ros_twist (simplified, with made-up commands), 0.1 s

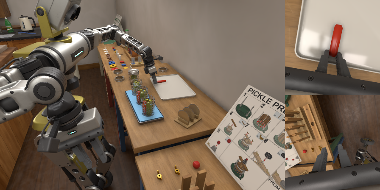R 316 -421 1062, 29 0 -96, -91 -31 -28, 28. L 407 402 878, 26 9 -96, 31 -95 0, 19. Base. Camera 478 -705 1413, -12 86 -50, 99 12 -3

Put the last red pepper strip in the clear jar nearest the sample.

right_twist: {linear: {x: 0.000, y: 0.000, z: 0.000}, angular: {x: 0.00, y: 0.00, z: 0.00}}
right_gripper: {position: 0.028}
left_twist: {linear: {x: -0.004, y: 0.003, z: 0.000}, angular: {x: 0.00, y: 0.00, z: 0.00}}
left_gripper: {position: 0.016}
cmd_vel: {linear: {x: 0.000, y: 0.000}, angular: {z: 0.00}}
